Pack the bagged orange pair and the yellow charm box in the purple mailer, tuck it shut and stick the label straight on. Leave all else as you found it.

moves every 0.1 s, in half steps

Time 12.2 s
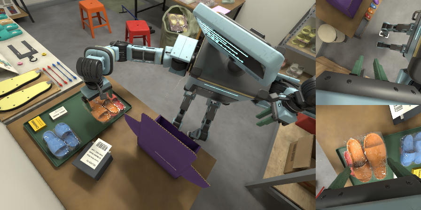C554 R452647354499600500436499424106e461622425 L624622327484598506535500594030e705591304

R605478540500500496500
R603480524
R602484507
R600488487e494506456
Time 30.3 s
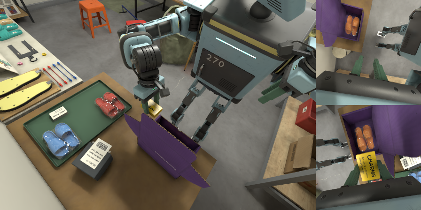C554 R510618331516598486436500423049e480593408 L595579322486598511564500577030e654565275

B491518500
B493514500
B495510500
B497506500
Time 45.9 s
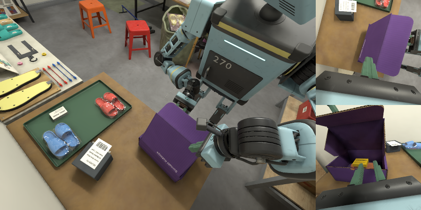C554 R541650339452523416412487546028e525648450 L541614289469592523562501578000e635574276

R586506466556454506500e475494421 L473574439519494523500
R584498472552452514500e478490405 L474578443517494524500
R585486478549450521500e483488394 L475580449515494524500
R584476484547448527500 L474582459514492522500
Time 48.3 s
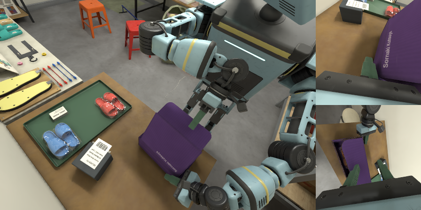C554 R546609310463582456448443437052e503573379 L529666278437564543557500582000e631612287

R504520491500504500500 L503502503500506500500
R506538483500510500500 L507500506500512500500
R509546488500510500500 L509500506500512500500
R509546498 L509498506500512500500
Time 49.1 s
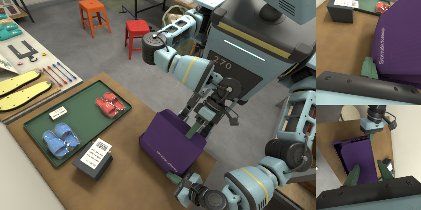C554 R548625308461582458445443439052e506582376 L532666280444564552568500573000e628611288

R492548492
R497546497
R505546505e504518501
R511548513
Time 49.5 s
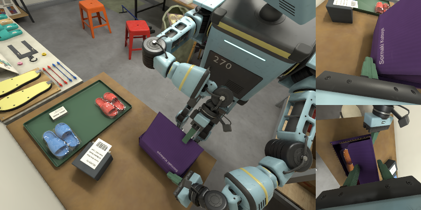C554 R547635307461582458445443440053e507587377 L532666280444564552568500573000e628611288

R513548515
R513552515
R510552512
R508552510503500497512
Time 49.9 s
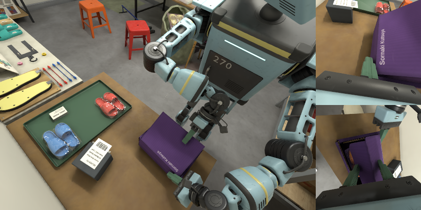C554 R550645311461582457445442440053e508593377 L532666280444564552568500573000e627611289

R510540512515500487500
R515524516528500476520
R521518523536500467500
R523520526537500465500
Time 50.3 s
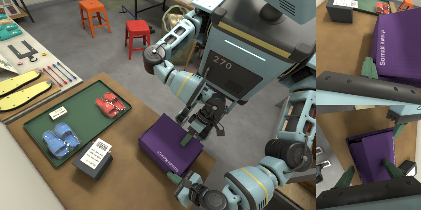C554 R554651314474593472437462432083e508597379 L532666280444564552568500573000e628611289

R520534521526500475500
R511540513513500489500e503516503 L500500500
R506538508505500495500
R503530505
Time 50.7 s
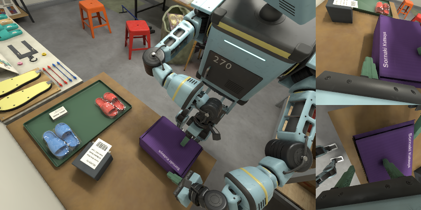C554 R556658317485598484434478428083e508600380 L532667280444564552568500573000e628611288

R502518502
hold
R500502500
hold
R498496500502500500482 L500498498500498500500
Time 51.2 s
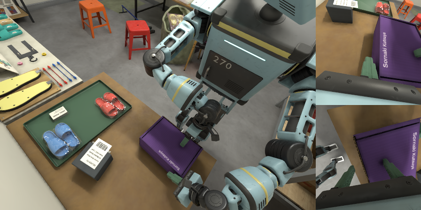C554 R557661317486598484434479428082e509602380 L532666280444564552568500573000e628611288

R496468499 L498482483498494498500
R491440496498500502474 L496460470495488495500
R464444486488498506500 L497436477487494487500
R433468477481494512493 L499426496481504477500
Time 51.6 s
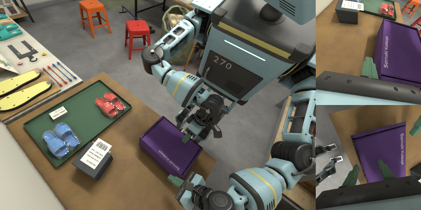C554 R553652316484597481435475428055e506597380 L532659276445569546565501576000e630607285

R405486468473490519500 L501426513476508470500e491426475
R389496463470490522493 L508438528474506468500e492426480
R386500462468490522500 L516454547473504467500
R386498462467488521493 L521466562471502467500
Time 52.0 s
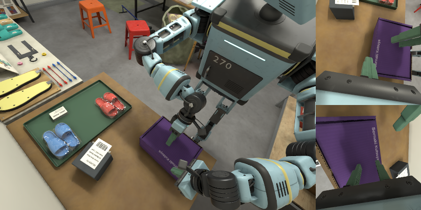C554 R531650308472587460445451432041e497594390 L533645281464587533568500573000e628591281

R388502469468488522500e463498557 L524478575469500466500
R389500475468490522496e467500556 L523480573470500469500
R390498486468490522500e467506564 L516488547482500480500
R393502501471490520500e470512571 L507498516494500490500
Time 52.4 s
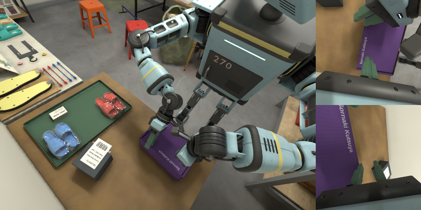C554 R506650303463570439460429443030e489594403 L538641295484598514568501573000e624583281

R395500513471490518500e470512579
R398500526474490517500e475514585
R400504543476490517500e480518590 L500500502
R401498549476492517500e485516593
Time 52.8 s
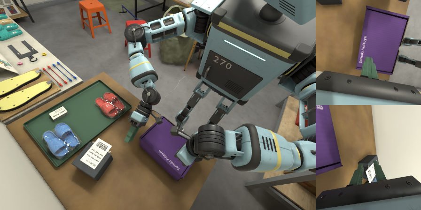C554 R484649308459551424474414456030e484597420 L538641295485598514568500573000e624582281

R402502554476492515500e492520590
R409502551478492514500e500522580
R443502534486496509500e503516550
R481500512
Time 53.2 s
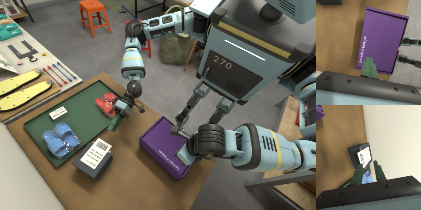C554 R465650318459535416485406469030e484601436 L538640295485598514568500573000e624582281

hold
hold
hold
hold
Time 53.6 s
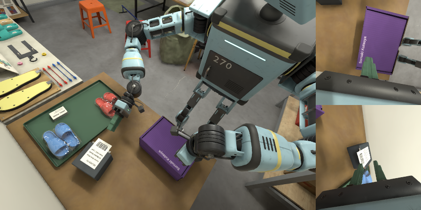C554 R465650318459534416485406469030e484601436 L538641295485598514568500573000e624582281

L498500502
hold
hold
hold
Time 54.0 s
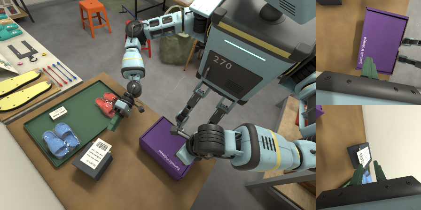C554 R465650318459534416485406469030e484601436 L538641295485598514568500573000e623582281

R490526490495502503500
R482552480490504506500
R481560475490504506500
R481548475491504504500
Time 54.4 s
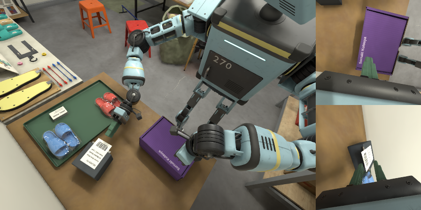C554 R462659314455527415488404475030e488611432 L538641295485598514568500573000e623582281

R483532476
R487518475
R485508474
R487508475500500500488
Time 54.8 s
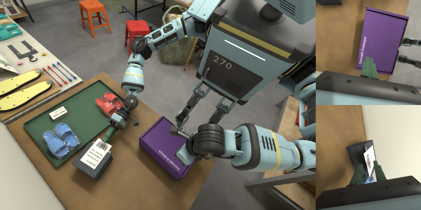C554 R458663308455526415488403477030e491616426 L538641295485598514568500573000e623582281

R491496484
R497488495
R500490502
hold
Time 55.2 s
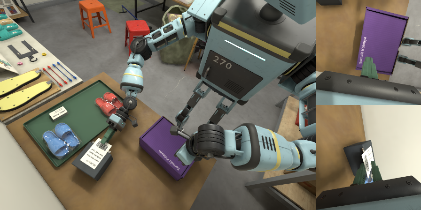C554 R458661307455526415488403477018e491615424 L538641295485598514568500573000e623582281

hold
R500500500500500500482 L500500500
hold
hold
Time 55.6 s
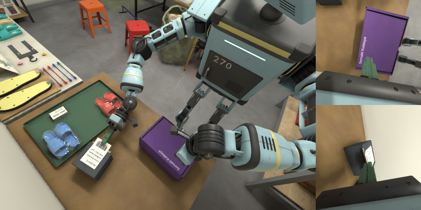C554 R458661307455526415488403477000e491615424 L538641295485598514568500573000e623582281

hold
hold
hold
R502472502
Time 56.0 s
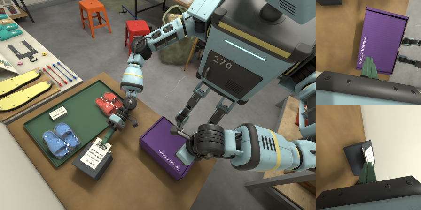C554 R458661307455526415487403477000e491615424 L538641295485598514568500573000e623582281

R501442504e474456515
R503428507e470446516
R507432506e476454515
R526444502498502502500e485468511
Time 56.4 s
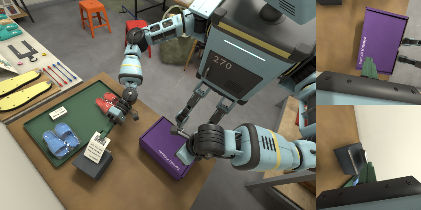C554 R459646308454526415488403477000e486606428 L538641295485598514568500573000e623582281

R553460500498506502500
R585480497498508502500
R608492494498510502500
R618500494498512502500
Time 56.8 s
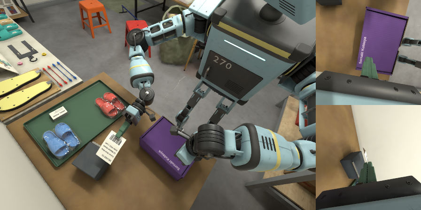C554 R479643308449525418487403479000e486606426 L538641295485598514568500573000e623582281

R619500498498512502500e524534458
R620498504498510502500e529534455
R619500510498510502500e535540455
R617502516498510502500e541546454
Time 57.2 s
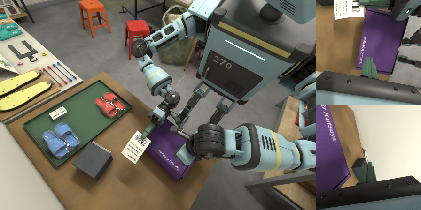C554 R505643310442523422487403481000e492614417 L538641295485598514568500573000e623582281

R616500520498510502500e547548453
R618498524498510502500e554548453
R617500528498510502500e562548450
R616502530498510502500e569548450
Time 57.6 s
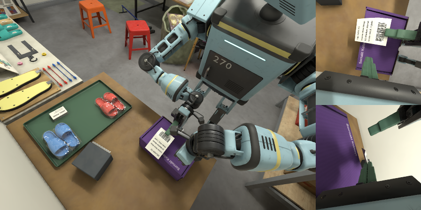C554 R530643315437522426486402483000e503624407 L538641295485598514568500573000e623582281

R608500528498510502500e572544453
R568500517
R523500505
hold
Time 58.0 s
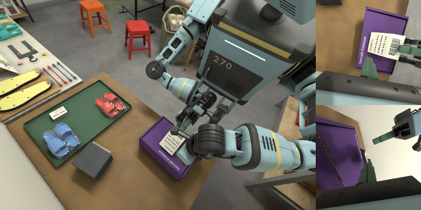C554 R542643318434521428486402484000e513631400 L538641295485598514568500573000e623582281

hold
hold
hold
R503516505500498500500 L485520519500498500500
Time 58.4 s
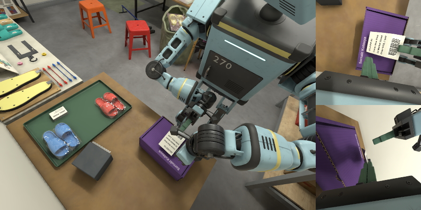C554 R542643318434521428486402484000e513631400 L538641296485598514568500573000e623582281

R508534510500496500500 L469538538500496500500
R506540510 L465548545500496500500
R502532502 L469546538500496500500
R502530500 L480548526
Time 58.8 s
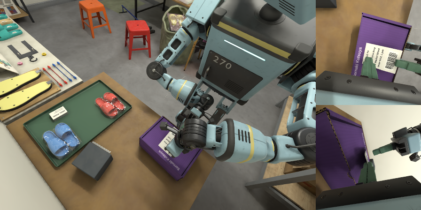C554 R543651320435521427486402484000e515633403 L531651305485598514566500575000e616588286

R502528500500498500500 L491544512e487516511
R500518500 L497534505
L500524502
L500520500
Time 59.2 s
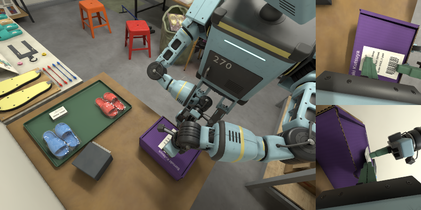C554 R543654320436521426486402484000e515634404 L530658306485598514566500575000e614591288

L500518498
hold
hold
hold
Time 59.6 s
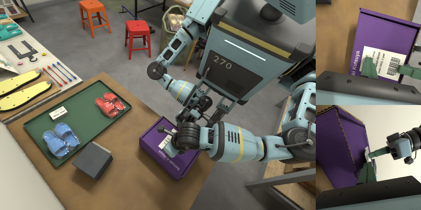C554 R543654320436521426486402484000e515634404 L530659306484598514566500575000e614592288

hold
hold
L500510500
L500512500
hold
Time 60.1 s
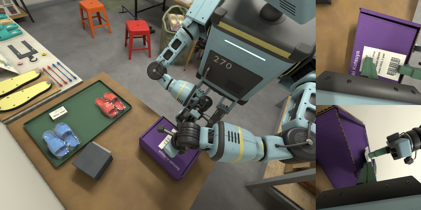C554 R543654320436521426486402484000e515634404 L530659306484598514566500575000e614592288

R500500500500500500510
hold
hold
hold
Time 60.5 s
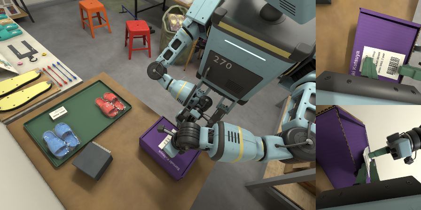C554 R543654320436521426486402484010e515634404 L530659306484598514566500575000e614592288

R502498502
R508498510
R518500520e504504499
R523500526e508508502
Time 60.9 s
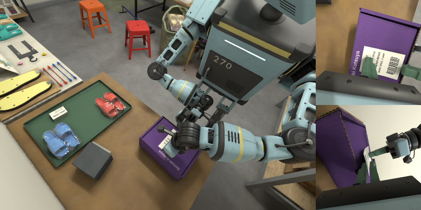C554 R546654322436521426486402484010e516635404 L530659306484598514566500575000e614592288

R522496528500500498500e513518513 L500508500
R526492532505500495500e521526525 L502496500
R525486536510502492506e522528532 L505484505
R514474536512502490500e515524534 L523482526
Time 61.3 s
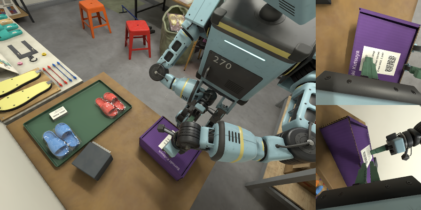C554 R551652329436526427483404480016e519640409 L531657306485598514566500575000e615591287

R500468537513500489507e508520539 L539494544
R490464535513500489500e507520543 L531506536
R484462533515500489507e515522542 L513512517
R482460533515502489500e522524540 L503520505
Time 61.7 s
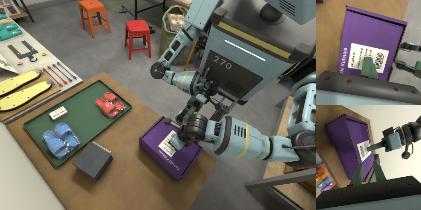C554 R550645337440539431474408470030e522644418 L536658313484598514566500575000e619591285

R485464531513502489500e527522533 L500524500
R492476519e518514518 L500514500
R496494507502500498500
L500514500
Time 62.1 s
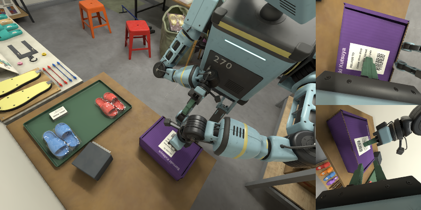C554 R548639342442547434469412464030e525647422 L536659313484598514566500575000e619592285

R498500498
hold
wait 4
L500510500
L500498500
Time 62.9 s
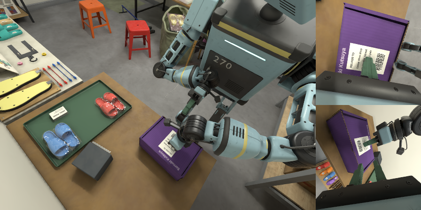C554 R548640341442547434469412464030e525647422 L536659313484598514566500575000e619592285

L505486505
L523484526
L537492543
L531506536
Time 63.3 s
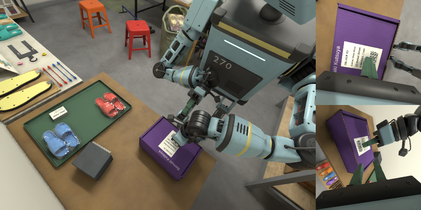C554 R547639341442547434469412465030e525647422 L541657318484598514566500575000e621591284

L514514518
L503520505
L500522500500500500500e498504502
L500516500
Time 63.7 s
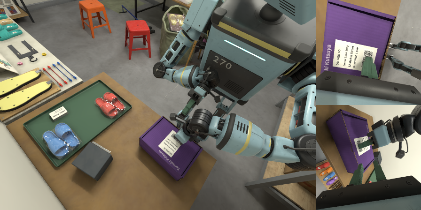C554 R548639341442547434469412465030e525647422 L543659320484598514566500575000e622592284

hold
hold
hold
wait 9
R497502497
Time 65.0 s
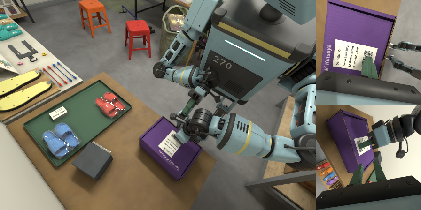C554 R548639341442547434469412465030e525647422 L543659320484598513566501575000e622592284

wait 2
R498500500
hold
L500512500
L502492498
L508468494500500500510
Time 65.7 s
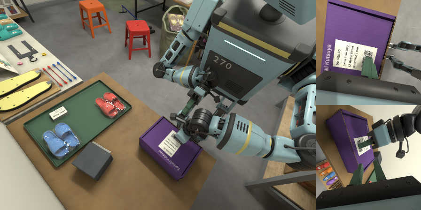C554 R547640341442547434469412464030e525647422 L543659320485598513566500575000e622592283

L521446480
L538440468500500500514
L548442460
L553442457502500500510
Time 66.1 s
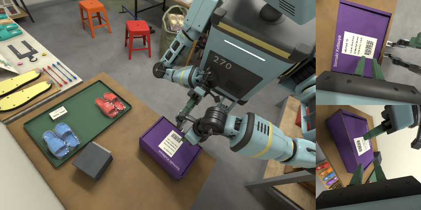C554 R547639341442547434469412465030e525647422 L550647314484598513566501575020e631586278

L553442455e563464477
L550448458500500498500
L530468474
L510490492
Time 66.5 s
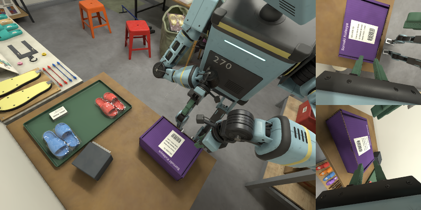C554 R547639341442547434470412465030e525647422 L560636305484598514566500575030e642579275

hold
hold
hold
hold
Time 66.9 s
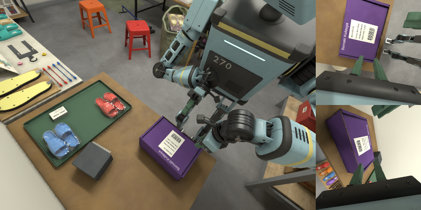C554 R547640341442547434469412465030e525647422 L560636305484598514566500575030e642579275

L500502498
hold
hold
hold
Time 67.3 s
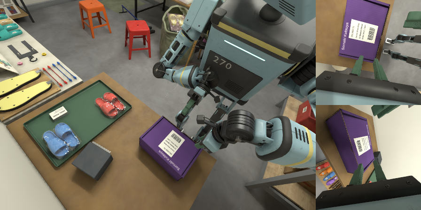C554 R547640341442547434469412465030e525647422 L560636305484598514566500575030e642579275

hold
hold
hold
hold
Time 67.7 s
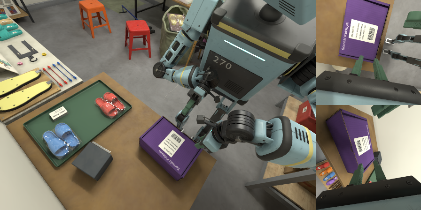C554 R547640341442547434469412465030e525647422 L560636305484598514566500575030e642579275

done
